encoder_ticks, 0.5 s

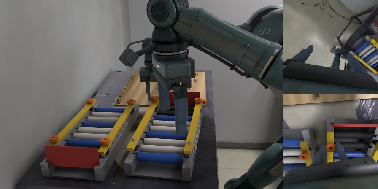R joints 77 41 -79 96 -100 93 134, 485 -187 101, 0 0 -100, -99 -17 0, 35. L joints 132 83 -104 101 -79 116 -139, 355 459 310, -1 0 -100, 35 -93 0, 110. Torso joints 324. Base. Camera 294 1087 590, 18 -92 -35, -98 -17 -6
2919,2512,1151,3136,913,3110,3573,35,3547,2988,861,3200,1150,3366,469,110,324,0,0,2048

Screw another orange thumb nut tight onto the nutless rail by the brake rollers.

2952,2515,1106,3136,934,3085,2858,35,3547,2988,862,3199,1151,3366,469,110,324,0,0,2048
